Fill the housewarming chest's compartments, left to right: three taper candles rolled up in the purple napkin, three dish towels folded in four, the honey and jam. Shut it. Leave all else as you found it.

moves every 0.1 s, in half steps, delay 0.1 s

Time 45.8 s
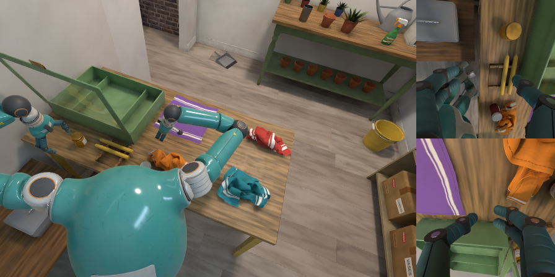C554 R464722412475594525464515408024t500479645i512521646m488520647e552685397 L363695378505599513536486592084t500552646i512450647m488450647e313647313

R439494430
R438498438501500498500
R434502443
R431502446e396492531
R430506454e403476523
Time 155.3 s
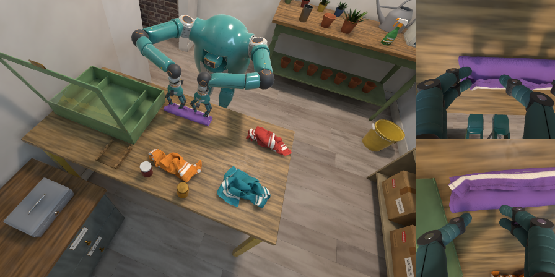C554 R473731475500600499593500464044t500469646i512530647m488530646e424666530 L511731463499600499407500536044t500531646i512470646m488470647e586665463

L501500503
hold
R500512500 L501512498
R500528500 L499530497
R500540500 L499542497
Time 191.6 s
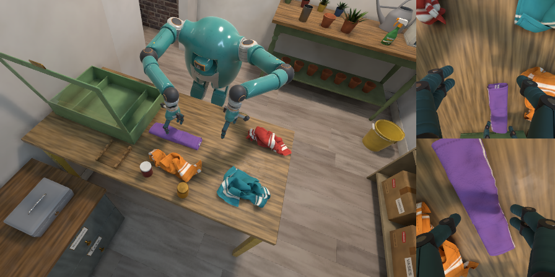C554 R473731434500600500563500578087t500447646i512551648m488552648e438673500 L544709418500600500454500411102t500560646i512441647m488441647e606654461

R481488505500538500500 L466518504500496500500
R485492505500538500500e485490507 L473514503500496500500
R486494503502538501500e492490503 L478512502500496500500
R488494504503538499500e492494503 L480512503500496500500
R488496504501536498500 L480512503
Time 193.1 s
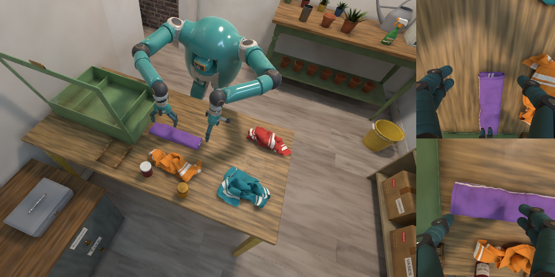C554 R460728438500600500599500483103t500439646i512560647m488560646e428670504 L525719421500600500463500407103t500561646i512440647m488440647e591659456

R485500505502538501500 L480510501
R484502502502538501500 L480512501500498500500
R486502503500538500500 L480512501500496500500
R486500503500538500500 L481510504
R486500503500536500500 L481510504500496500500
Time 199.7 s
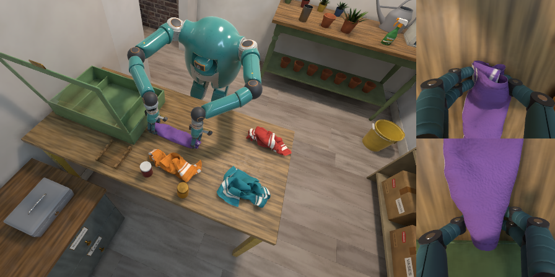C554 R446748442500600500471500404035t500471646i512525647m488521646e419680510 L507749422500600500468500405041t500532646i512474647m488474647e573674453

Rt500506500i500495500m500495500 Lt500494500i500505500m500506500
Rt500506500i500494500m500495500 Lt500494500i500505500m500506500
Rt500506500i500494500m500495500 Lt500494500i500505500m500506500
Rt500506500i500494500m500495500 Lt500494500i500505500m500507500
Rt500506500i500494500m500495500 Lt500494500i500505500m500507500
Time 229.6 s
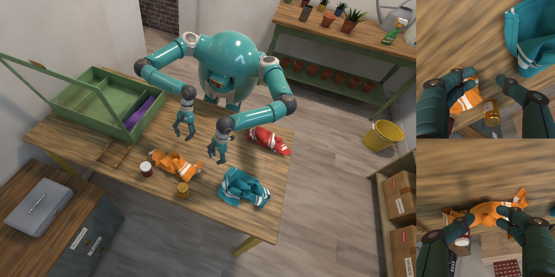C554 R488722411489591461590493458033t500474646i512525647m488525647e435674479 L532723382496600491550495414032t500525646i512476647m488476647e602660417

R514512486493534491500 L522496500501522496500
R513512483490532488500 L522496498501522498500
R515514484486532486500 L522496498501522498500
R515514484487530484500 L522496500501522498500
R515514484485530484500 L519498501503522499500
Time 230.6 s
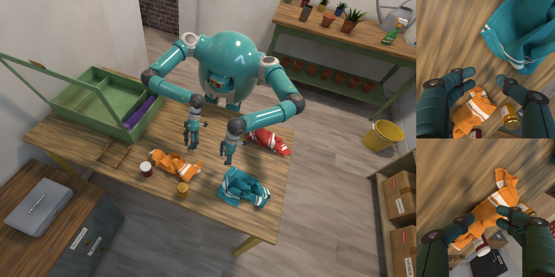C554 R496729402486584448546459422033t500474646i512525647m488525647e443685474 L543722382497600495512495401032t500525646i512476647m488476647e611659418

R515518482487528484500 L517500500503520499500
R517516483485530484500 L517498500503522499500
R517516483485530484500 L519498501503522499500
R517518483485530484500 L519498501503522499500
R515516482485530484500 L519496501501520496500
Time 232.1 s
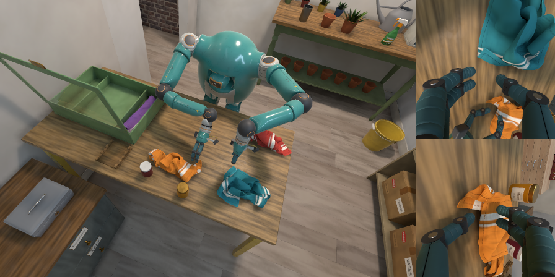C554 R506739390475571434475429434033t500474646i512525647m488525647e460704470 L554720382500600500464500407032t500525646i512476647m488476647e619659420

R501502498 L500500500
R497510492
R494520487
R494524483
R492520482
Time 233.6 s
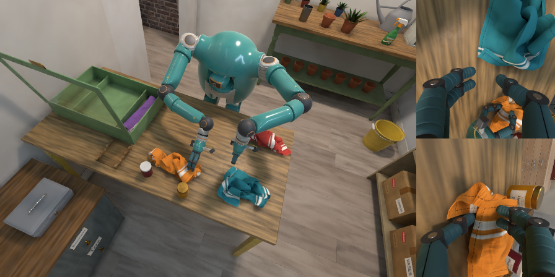C554 R502744380475571434475429434033t500474645i512525647m488525647e463705469 L554720382500600500464500407032t500525646i512476647m488476647e619659420

hold
R500498496
R501496492
R502496490
R504496491
R502496494
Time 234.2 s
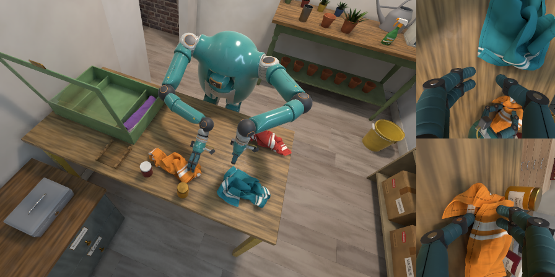C554 R502744378475571434475429434034t500474645i512525647m488525647e464704468 L554720382500600500464500407032t500525646i512476647m488476647e619659420

hold
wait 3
Rt500503500i500497500m500497500
Rt500505500i500495500m500495500
Rm500495500
Rt500505500i500495500m500495500
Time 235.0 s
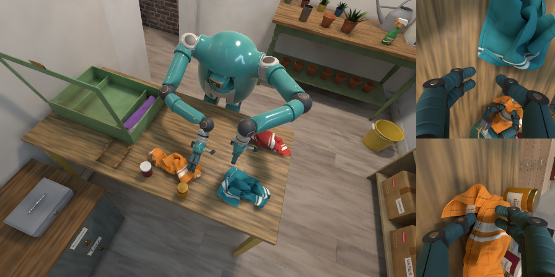C554 R503743377475571434475429434028t500477645i512522647m488521647e464704468 L554720382500600500464500407032t500525646i512476647m488476647e619659420

Rt500505500i500495500m500495500
Rt500505500i500495500m500495500
Rt500505500i500495500m500495500
Rt500505500i500495500m500495500
Rt500505500i500495500m500495500
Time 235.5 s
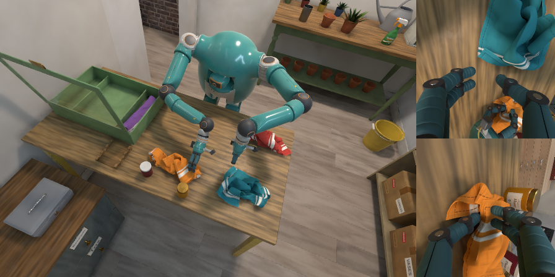C554 R503743377475571434475429434014t500484645i512515647m488515647e464704468 L554720382500600500464500407032t500525646i512476647m488476647e619659420

Rt500505500i500495500m500495500
Rt500505500i500495500m500495500
Rt500505500i500495500m500495500
Rt500505500i500495500m500495500
Rt500505500i500494500m500495500
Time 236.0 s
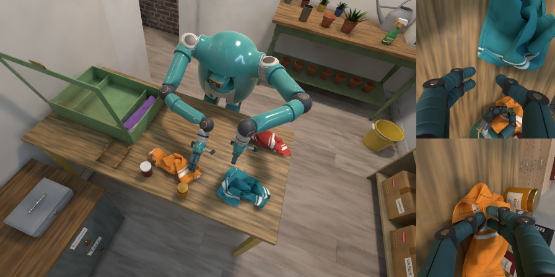C554 R503743377475571434475429434000t500491646i512508647m488508647e464704468 L554720382500600500464500407032t500525646i512476647m488476647e619659420

Rt500506500i500494500m500494500
Rt500505499i500493499m500493499
Rt500510495i500492496m500492496
Rt500519490i500485492m500485492
Rt500526485i500479489m500480489
Rt500525486i500480490
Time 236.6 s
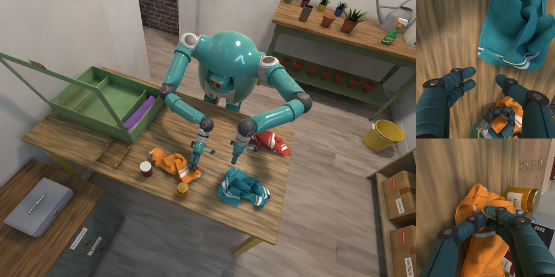C554 R503743377475571434475429434000t500492647i512505647m488505648e464704468 L554720382500600500464500407032t500525646i512476647m488476647e619659420

hold
hold
R486478503501500485500e470488506 L480504501
R472458506503500471500 L460510504
R460456508505498465500 L448512508499498504500
R462470511505496465500 L446512507497496507500
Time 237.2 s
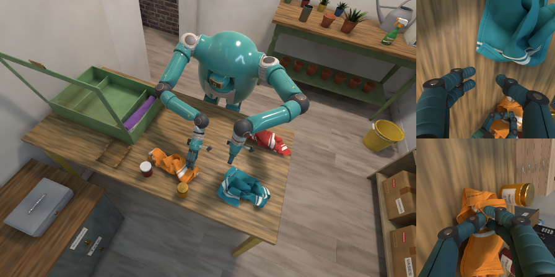C554 R499738378485574435466434433000t500493646i512505647m488505647e459702469 L549722383500600500464500407032t500525646i512476647m488476647e616660419

R460478510505494465500 L446514507498494512500
R460482510504494467500 L444516506498494512500
R456484509504494467500 L441516508498494512500
R455486511502494467500 L440514507498494512500
R453484510502496467500 L440514507497494514500
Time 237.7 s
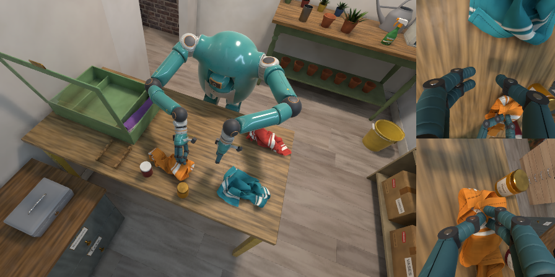C554 R489733381512577438451450429000t500493646i512505647m488505647e444703478 L533725385490599497470495405032t500525646i512476647m488476647e608663417

R458486510503496469500 L443514508498494512500
R474490505503496480500e478496519 L464508505497496507500
hold
hold
hold
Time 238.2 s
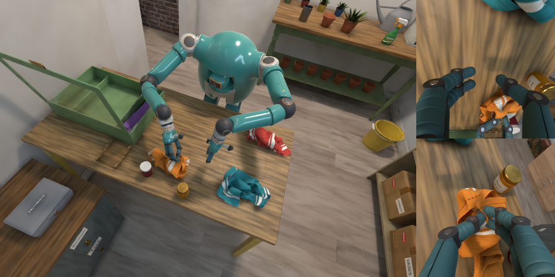C554 R482730383528575440445461426000t500493646i512505647m488505647e437704485 L523727386483598495474491404032t500525646i512476647m488476647e603665416

hold
hold
R501462513 L528480500507504509500
R502424529 L556460500514508520500
R503404536 L571448499516510525500e590488515
R505408536500500500500 L568452502517512524500
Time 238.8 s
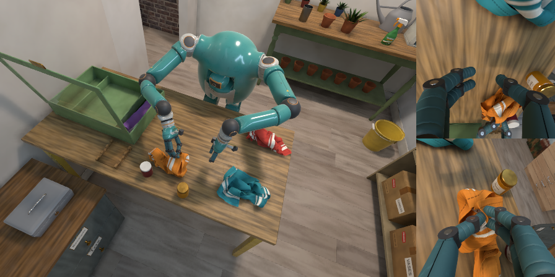C554 R482722386527575439445460426000t500493646i512505647m488505647e435701485 L529723386476597500472493404032t500525646i512476647m488476647e611665417

R504408534 L554454504517512524500
R503408536498500499500 L542462508517510524500
R503408537497502501500 L527470513513504522500
R505408538496504500500 L514478518509502521500
R505410538494504500500 L503482520509500521500
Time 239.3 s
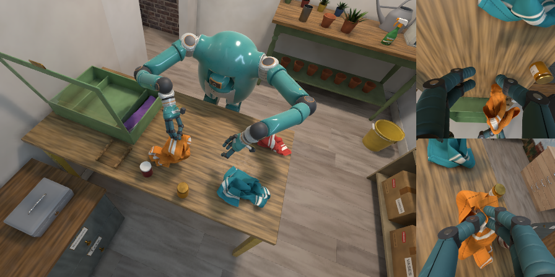C554 R483698396526574438445459428000t500493646i512505647m488505647e430690485 L542712388457589516464500407032t500525646i512476647m488476647e628664422

R504412540494504500500e487452506 L498486521509500521500
R504410540494504500500 L497486520509500521500
R506410541494502500500 L496484522509500523500
R507412539495504502500 L496488522509500523500
R505410538495504502500 L498486523507500520500
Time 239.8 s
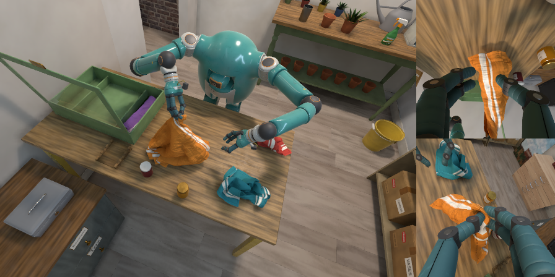C554 R485673407524570432442455432000t500493646i512504647m488505647e428678486 L541707394440577523464500407032t500525646i512476647m488476647e636667425

R504410540494504500500 L496486522507500520500
R504412540494504500500 L496486522509500523500
R506412541493504502500 L496486522509500523500
R505410538493504502500 L498486521509500523500
R504410540494504500500 L496486522507502520500
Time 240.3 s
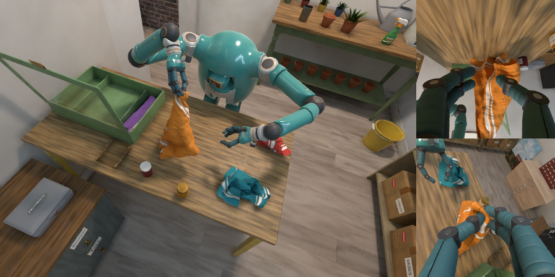C554 R486649417520566427440450438000t500493646i512504647m488505647e428663486 L540703400427562528465500406032t500525646i512476647m488476647e643670429

R505416538496504500500 L496488522507502520500
R504448523497502501500 L497492514506500513500
R502482507
hold
hold
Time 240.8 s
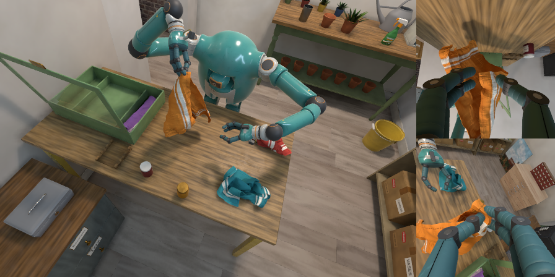C554 R487633425518563424438448441000t500493646i512504647m488505647e431652486 L539700404419550531464500407032t500525646i512476647m488476647e646673431

hold
hold
hold
hold
hold
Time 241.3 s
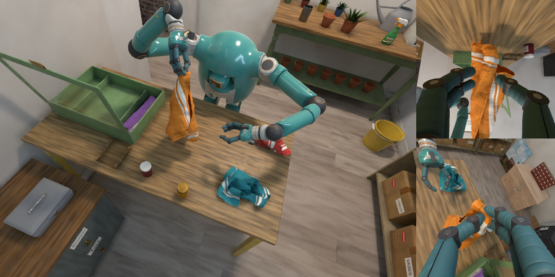C554 R487633424518563424438447441000t500493646i512504647m488505647e431652486 L539700404419550531464500407032t500525646i512476647m488476647e646673431

hold
hold
hold
hold
hold
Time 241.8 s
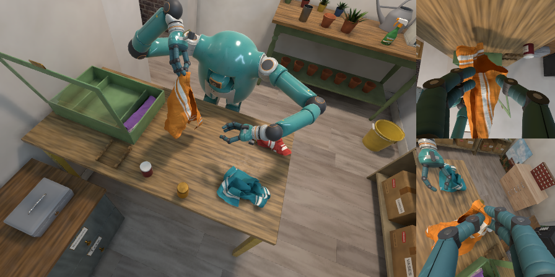C554 R487633424518563424438447441000t500493646i512504647m488505647e431652486 L539700404419550531464500407032t500525646i512476647m488476647e646673431

hold
hold
hold
hold
hold
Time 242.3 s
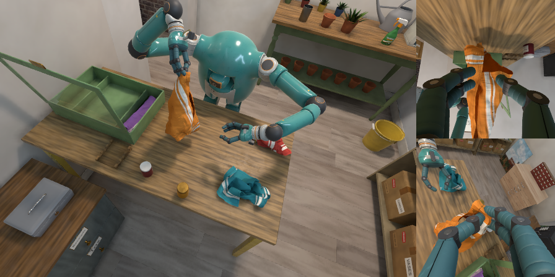C554 R487633424518563424438447441000t500493646i512504647m488505647e431652486 L539700404419550531464500407032t500525646i512476647m488476647e646673431

hold
hold
hold
hold
hold
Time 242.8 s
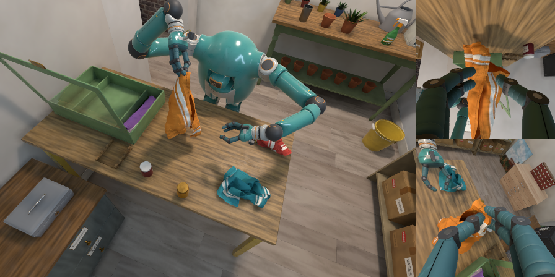C554 R487633424518563424438447441000t500493646i512504647m488505647e431652486 L539700404419550531464500407032t500525646i512476647m488476647e646673431

hold
hold
hold
hold
hold
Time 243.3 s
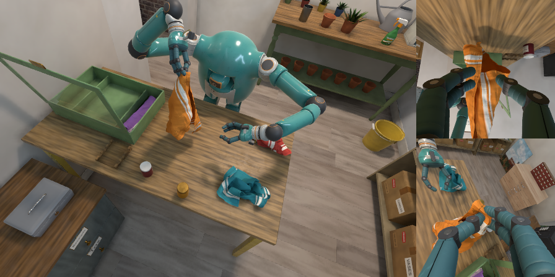C554 R487633424518563424438447441000t500493646i512504647m488505647e431652486 L539700404419550531464500407032t500525646i512476647m488476647e646673431

hold
hold
hold
hold
hold
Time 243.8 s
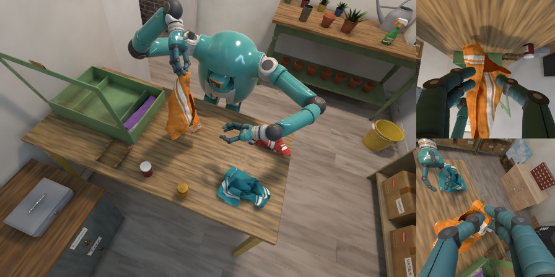C554 R487633424518563424438447441000t500493646i512504647m488505647e431652486 L539700404419550531464500407032t500525646i512476647m488476647e646673431

hold
hold
hold
hold
hold
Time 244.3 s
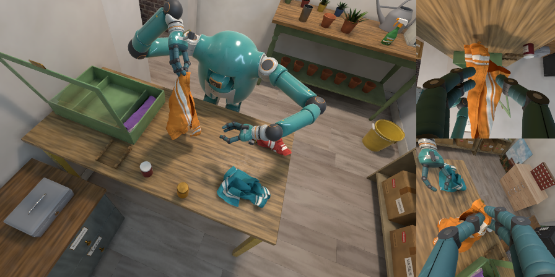C554 R487633424518563424438447441000t500493646i512504647m488505647e431652486 L539700404419550531464500407032t500525646i512476647m488476647e646673431

hold
hold
hold
hold
hold
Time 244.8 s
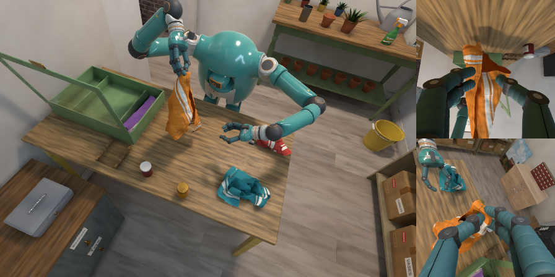C554 R487633424518563424438447441000t500493646i512504647m488505647e431652486 L539700404419550531464500407032t500525646i512476647m488476647e646673431

hold
hold
hold
hold
hold
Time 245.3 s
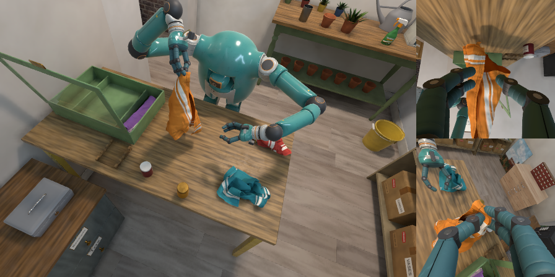C554 R487633424518563424438447441000t500493646i512504647m488505647e431652486 L539700404419550531464500407032t500525646i512476647m488476647e646673431

hold
hold
hold
hold
hold
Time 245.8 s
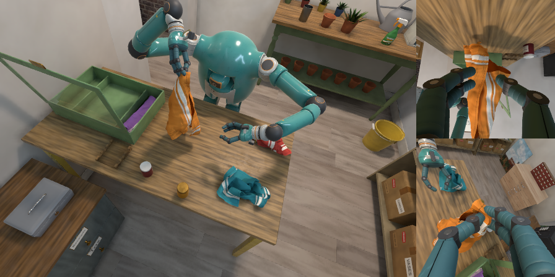C554 R487633424518563424438447441000t500493646i512504647m488505647e431652486 L539700404419550531464500407032t500525646i512476647m488476647e646673431

hold
hold
hold
hold
hold
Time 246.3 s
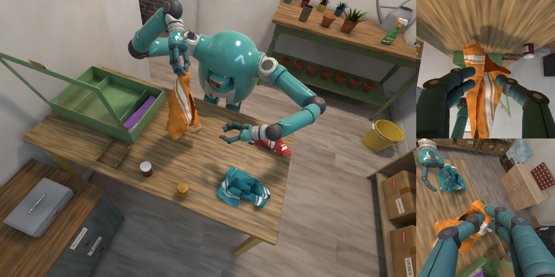C554 R487633424518563424438447441000t500493646i512504647m488505647e431652486 L539700404419550531464500407032t500525646i512476647m488476647e646673431

hold
hold
hold
hold
hold
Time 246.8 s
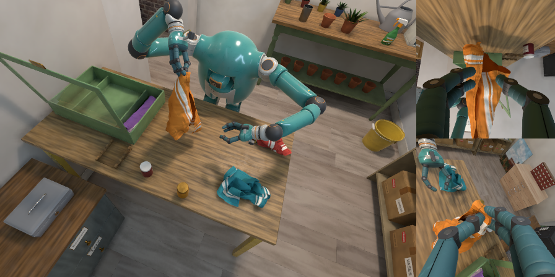C554 R487633424518563424438447441000t500493646i512504647m488505647e431652486 L539700404419550531464500407032t500525646i512476647m488476647e646673431

hold
hold
hold
hold
hold
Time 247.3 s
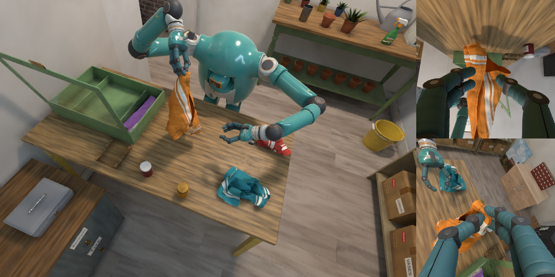C554 R487633424518563424438447441000t500493646i512504647m488505647e431652486 L539700404419550531464500407032t500525646i512476647m488476647e646673431

hold
hold
hold
hold
hold
